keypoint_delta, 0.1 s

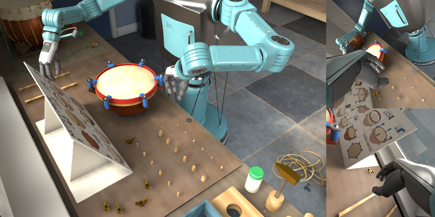R -445 670 957, 0 100 1, -33 1 -94, 27, tips 15 25 124, 23 67 125, 6 69 125. L 40 597 746, -1 100 1, 54 1 -84, 28, tips 15 -25 124, 24 -68 125, 6 -68 125. Base. Camera 790, -1 67 75, 100 1 0

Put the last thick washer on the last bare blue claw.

R496520461501500491499500505t500501500i500499500m500499500 L509513475508499496496501499t500501500i500500500m500501500 B500500500
